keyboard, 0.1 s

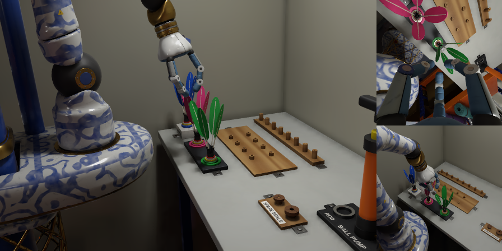R -16 259 975, 28 95 -14, 57 -28 -77, 24, tips 0 -20 147, 17 10 147, -17 10 147. Base. Camera 475, -2 35 94, 100 6 0

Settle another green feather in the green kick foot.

> d1 f2 x1
